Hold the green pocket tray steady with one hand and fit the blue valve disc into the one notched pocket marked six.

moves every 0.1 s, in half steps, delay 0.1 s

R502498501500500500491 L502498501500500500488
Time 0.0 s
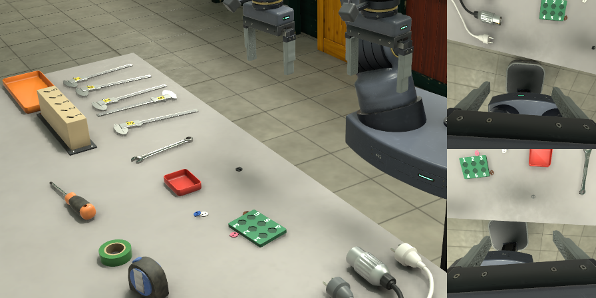C528 R516637606500600500439500580110e557570672 L563629558500600500439500579110e641568557

R497502497500502500500 L494502498501506503500
R489508489500504500482 L484508496501514507476
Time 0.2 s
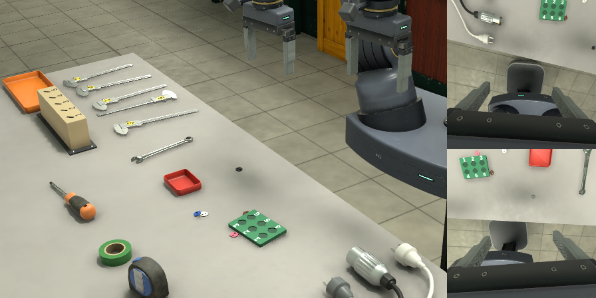C528 R516637606500600500439500580110e557570672 L563629558500600500439500579110e641568557

R474518474501506498500 L464520487502522512500
R459526459501506498490 L444532478500528515475
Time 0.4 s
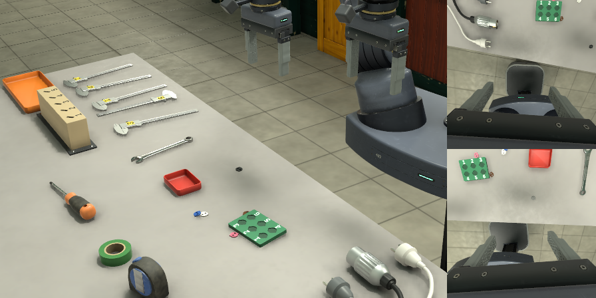C528 R513639603501600500441500581092e554571669 L559631556496600501446497584086e640569557

R449534450501508498500 L431542473502532516500
R447538447501508498491 L429544472502534516489
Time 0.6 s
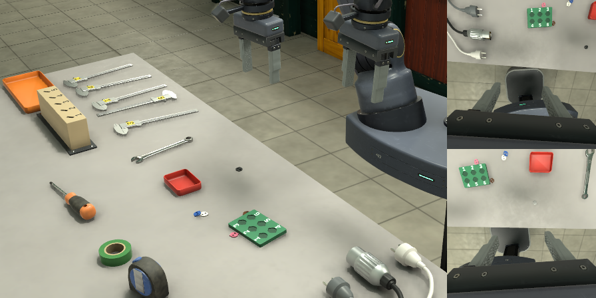C528 R509641600501600501443500582082e552571666 L554635554492600502454495588074e638569556

R448540449501508498500 L431546473501534518500
R449540450501508498491 L434546476501534518488
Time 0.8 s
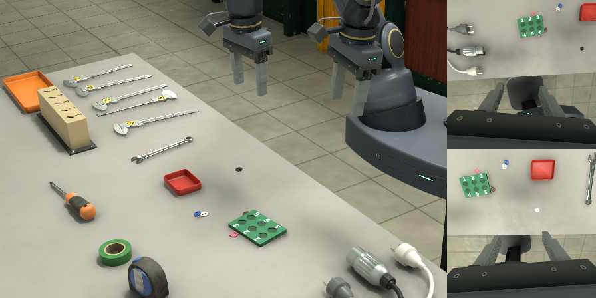C528 R503646594503600501445500584073e547573659 L546639551487599504465492593063e633570555

R449542450501510498500 L434550476503534519500
R449544450501510498491 L434552476503534519489
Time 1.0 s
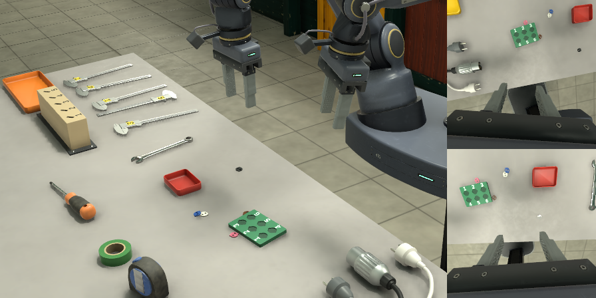C528 R498650588504600502448500585064e542576652 L539645548482598506478490597051e628571553

R452546454500508500500 L438552478501532518500
R452550454500508500491 L440556479501534518488
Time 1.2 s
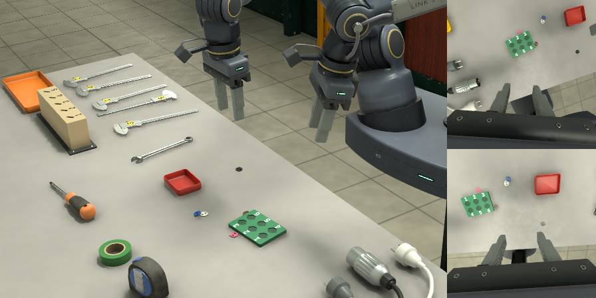C528 R493655583505600502451500587054e537580645 L532650546477597510490488599039e623573550

R455552457501508498500 L442556482501532518500
R457554458501508498491 L445560481503532519489
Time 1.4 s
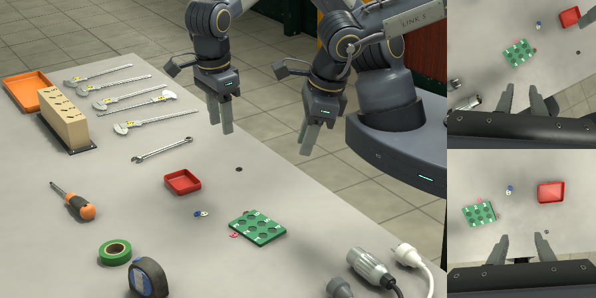C528 R488660578505600502454500589045e533584639 L526656543473595513503487599027e618576547

R459558459501508498500 L447562482503534519500
R461560459500508500491 L451566483501534518491
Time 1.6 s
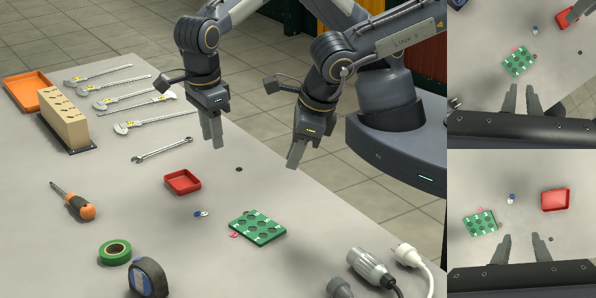C528 R483666574506600503456500590036e529590633 L520663541468593518516487598016e613580542

R463566465501508498500 L456568486501534518500
R466568468501510498500 L459570489501532518500
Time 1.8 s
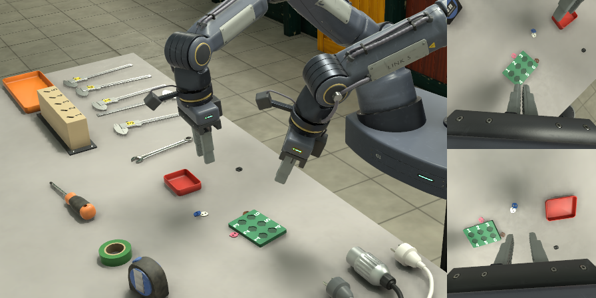C528 R479673569507600503459500591027e526596627 L515670539465591522529488595003e609585538

R471572472501510498500 L465572490504532517500
R477576477500508500500 L471576492504534517500
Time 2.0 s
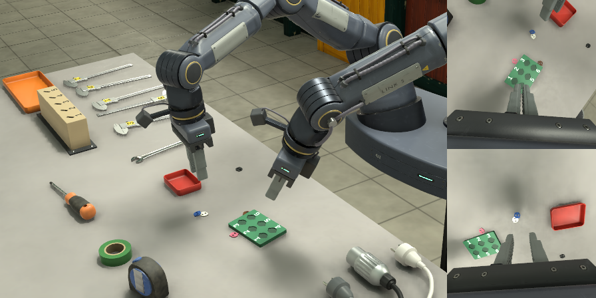C528 R475680566508600504462500593027e523603622 L511677538463589527540489591003e605591532

R484574482498508499500 L479574493501534518500
R491562490499508497500 L487564499501532518500
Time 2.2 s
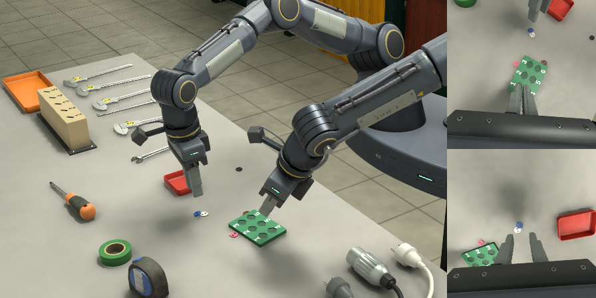C528 R473689564509600504465500594027e520610619 L508686537462586533552491585003e601599527

R497544497501508498500 L495544502502526516500
R500530500 L499528502502520512500
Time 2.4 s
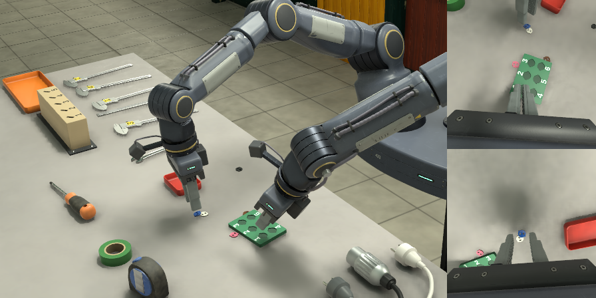C528 R472695563510599503467500595027e519615617 L506692537460584538562494579003e600606522

R502516501 L501514503499512506500
R502506501500502500500
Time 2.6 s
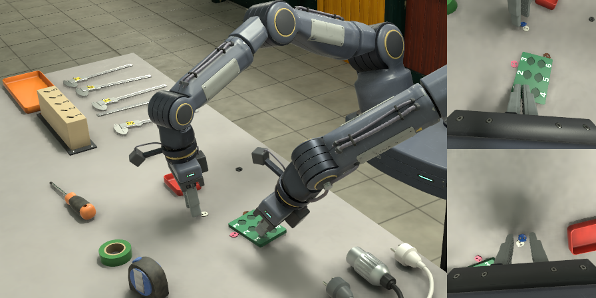C528 R472698562510599503469500595027e518617616 L506695537460582541567496574003e600610519

L503500503
hold
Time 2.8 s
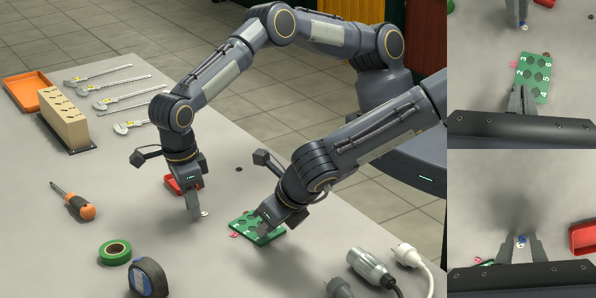C528 R472698562510599503470500595027e518618616 L506695537460582541567496574003e600611519

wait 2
R503498503
R505496504
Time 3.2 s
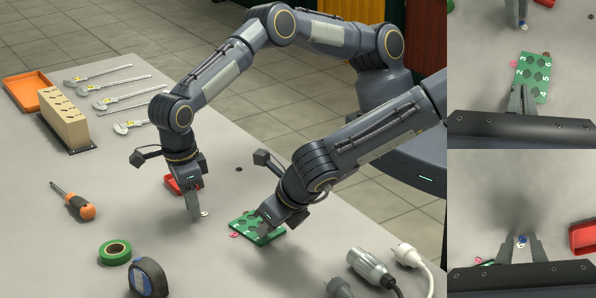C528 R472698562510599504470500595027e518618615 L506695537460582541567496574003e600611519

L503498503
hold
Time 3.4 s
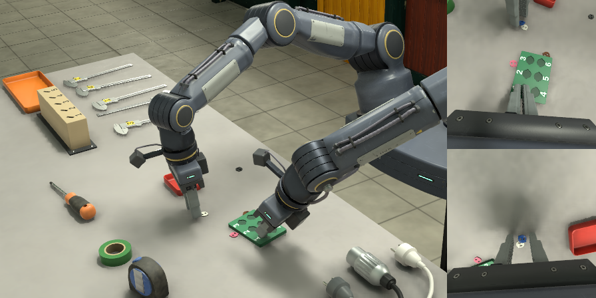C528 R472698563510599503470500595027e518617616 L506695537460582541567496574003e600611519

hold
hold
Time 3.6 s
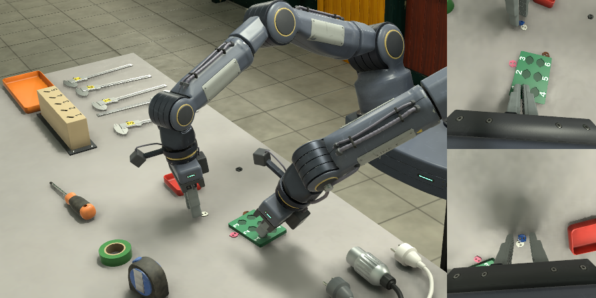C528 R472698563510599503470500595027e518617616 L507695537460582541567496574003e600610519

L500502500500502500500
L500508500
L502512501501502498500
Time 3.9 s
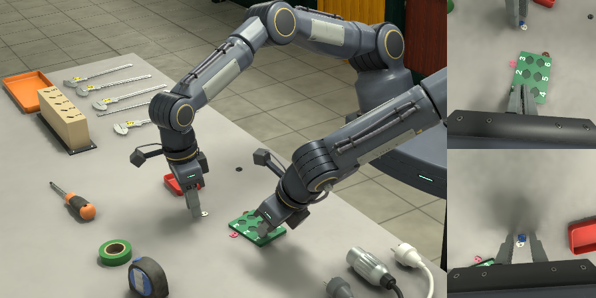C528 R472698563510599503470500595027e518617616 L506695537460582541568496574003e600611519

L502510501
L502508501
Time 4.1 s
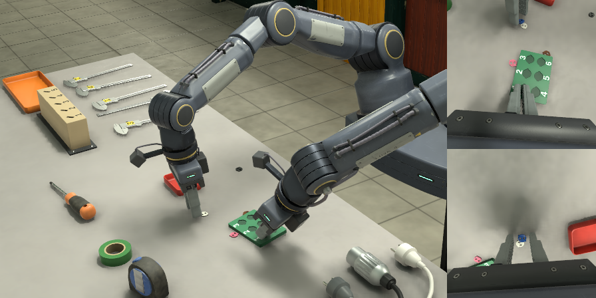C528 R472698563510599503470500595027e518617616 L506697537461582541568496573003e599612519

L502510501
hold
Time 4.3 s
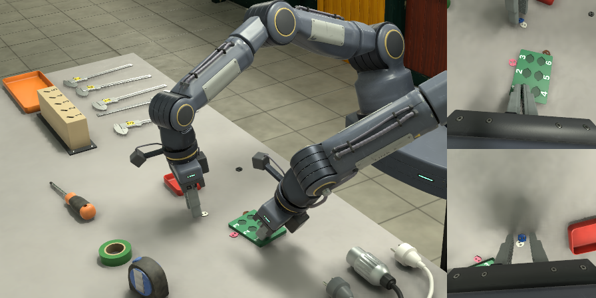C528 R472698563510599503470500595027e518617616 L506697537461582542568495573003e599612518

hold
hold
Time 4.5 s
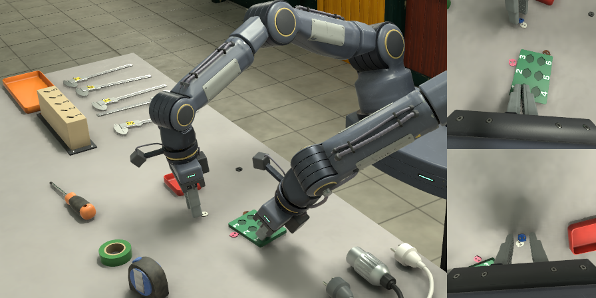C528 R472698563510599503470500595027e518617616 L506697537461582542568495573003e599612518

R499502502499498502500 L502508501
R497506501499496502500
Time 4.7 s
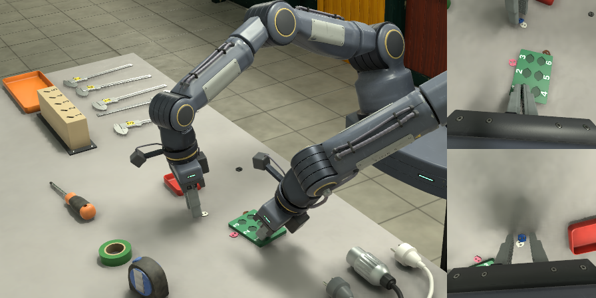C528 R472698563510599503470500595027e518617616 L506697537461582542568495573003e599612518

R497508501 L502506501
R499508502
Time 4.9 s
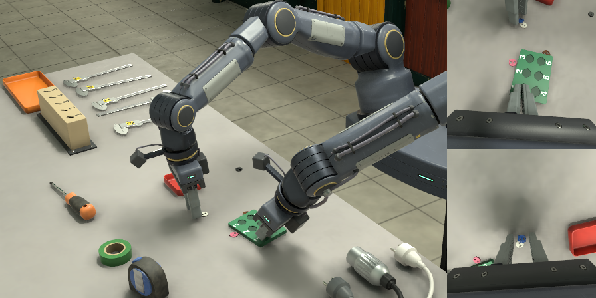C528 R472698563510599503468500595027e518617616 L506697537461582542568495573003e599612518

R501506503 L502504501
R501508503
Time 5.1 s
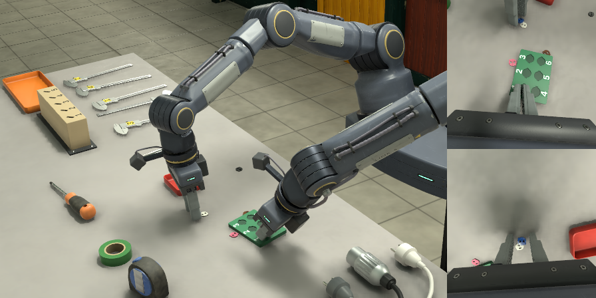C528 R472700563510599503468500595027e518618616 L506697537461582542568495573003e599612518

R502508501
R502498501
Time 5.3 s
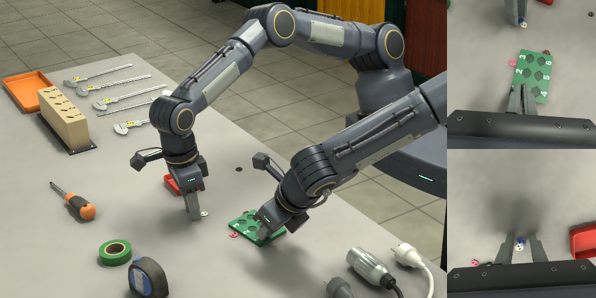C528 R472700563509599503468500595027e518618616 L506697537461582542568495573003e599612518

hold
hold
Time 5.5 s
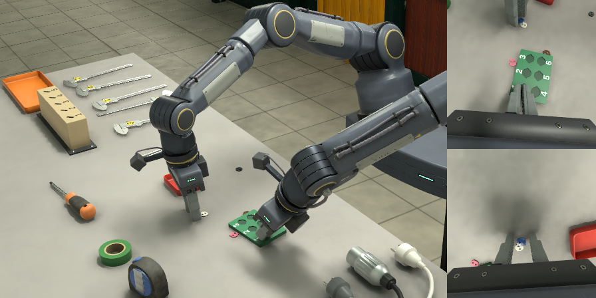C528 R472700563509599504468500595027e518618616 L506697537461582542568495573003e599612518

hold
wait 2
R501498503500500500494
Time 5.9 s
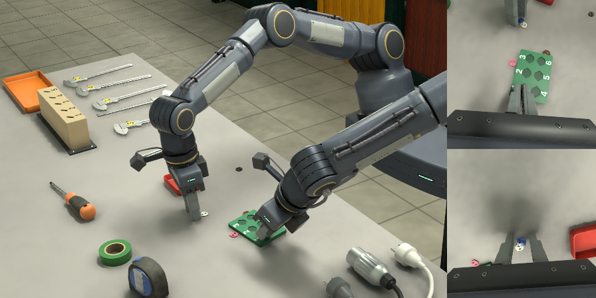C528 R472700563509599503468500595027e518618616 L506697537461582542568495573003e599612518

hold
R502500501
R502500501
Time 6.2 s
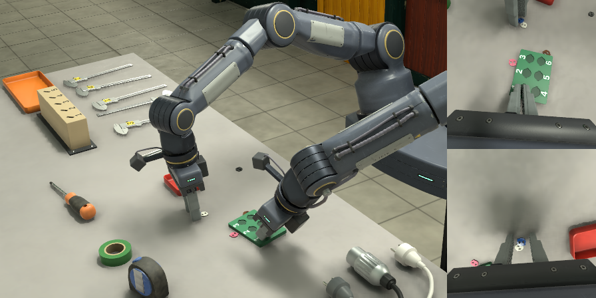C528 R472700563510599503468500595025e518618616 L506697537461582542568495573003e599612518

hold
L502506501
R502500501500500500489
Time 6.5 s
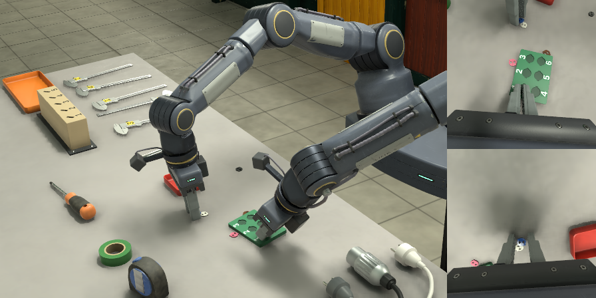C528 R472700563509599503468500595021e518618616 L506697537461582542568495573003e599612518

hold
hold
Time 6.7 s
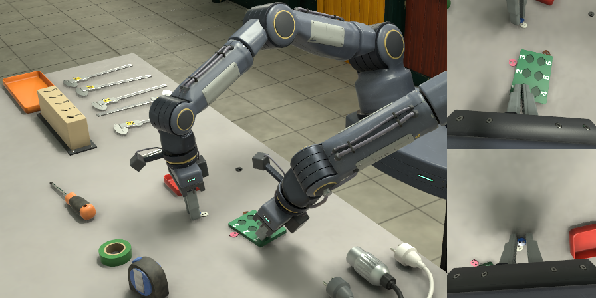C528 R472700563510599504468500595015e518618616 L506697537461582542568495573003e599612518

hold
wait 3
R504492502497490501500
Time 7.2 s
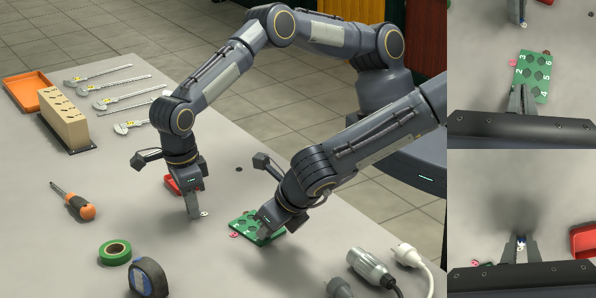C528 R472700563510599504468500595015e518618616 L506697537461582542568495573003e599612518

R506482501497478501500
R514466497497468501500
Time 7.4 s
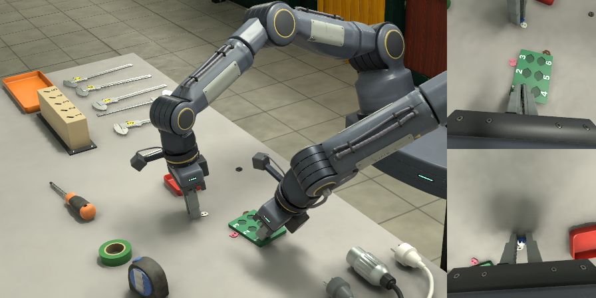C528 R472699563509600503463501593015e518618616 L506697537461582542568495573003e599612518

R525460493497462501500 L502504501
R535460489497460501500
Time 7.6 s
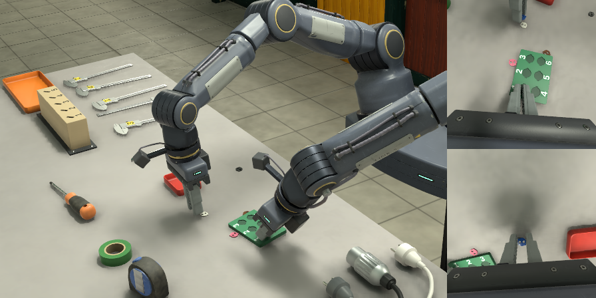C528 R474696562508600503452501588015e518615617 L506697537461582542568495573003e599612518

R544470488498460499500
R550478484498460499500
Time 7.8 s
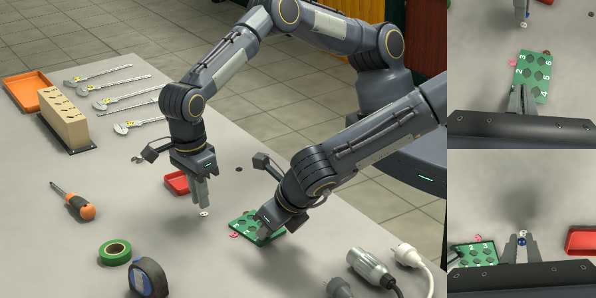C528 R477692561508600503440502580015e520612617 L506697537461582542568495573003e599612518

R552486485497460501500 L502506501
R555494484497460501500
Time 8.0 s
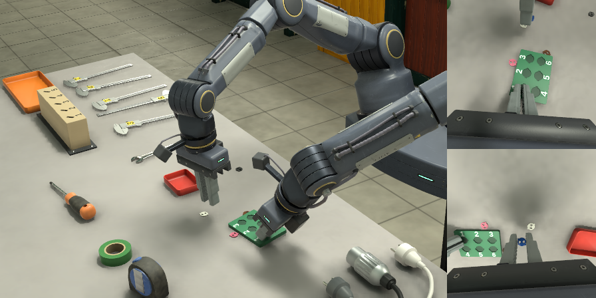C528 R482690559507600504429502571015e522608618 L506697537461582542568495573003e599612518

R553500483497460501500
R553506483497460501500
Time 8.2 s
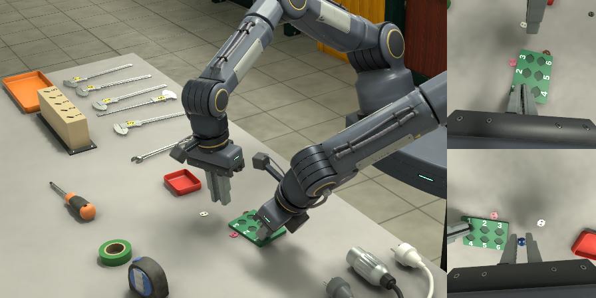C528 R489690557506600504418503557015e524605618 L506697537461582542568495573003e599612518

R553510483496460500500
R545516487496460500500
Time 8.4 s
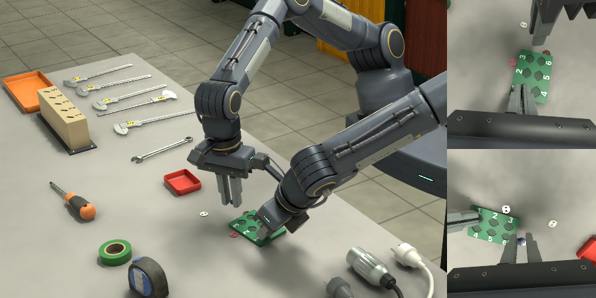C528 R495691555505600503410503544015e526603618 L506697537461582542568495573003e599612518

R540522489497460501500
R530522491497460501500
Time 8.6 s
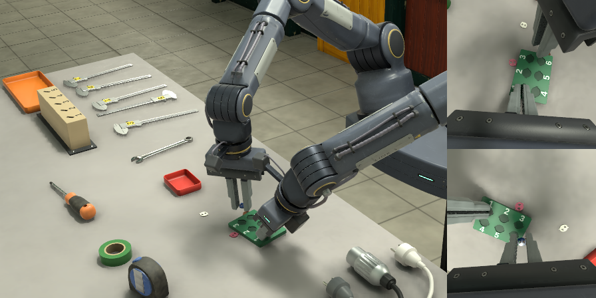C528 R498693554505600503406503534015e526603618 L506697537461582542568495573003e599612518

R522520494497462501500
R512514497498470499500
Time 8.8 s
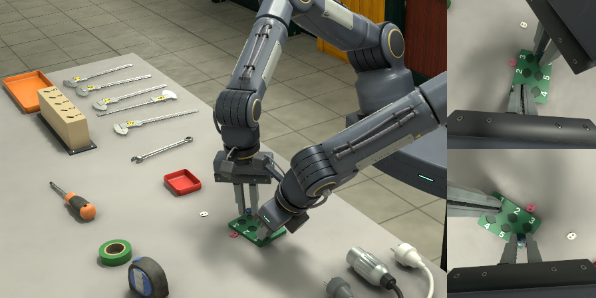C528 R501695553504600503402503520015e526603617 L506697537461582542568495573003e599612518

R505510498498480499500
R502506501498490499500
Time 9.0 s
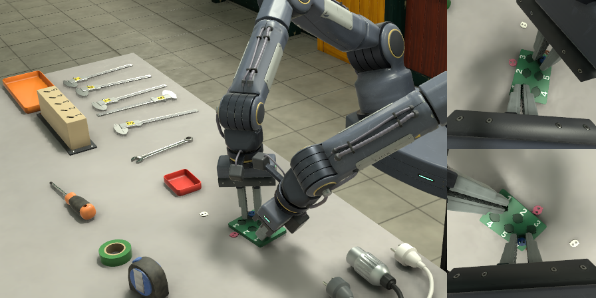C528 R502697553504600503400504509015e525604617 L506697537461582542568495573003e599612518

hold
hold
